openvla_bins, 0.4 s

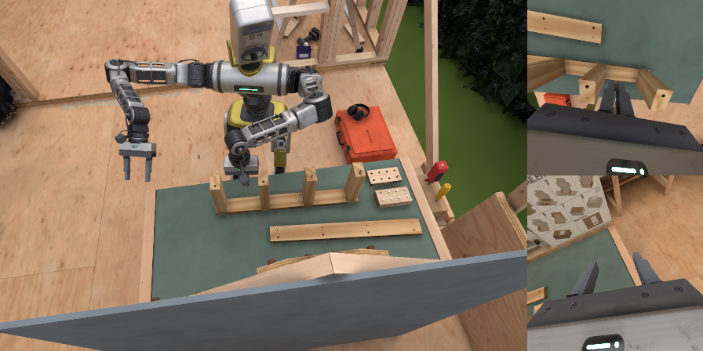R -432 7 1160, -7 99 13, -99 -8 9, 62. L -64 23 1190, 9 59 80, -100 2 9, 6. Base. Camera 1317, -4 -52 -85

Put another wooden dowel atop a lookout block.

128 128 128 128 128 128 143 59 121 140 141 113 118 0 128 128 128
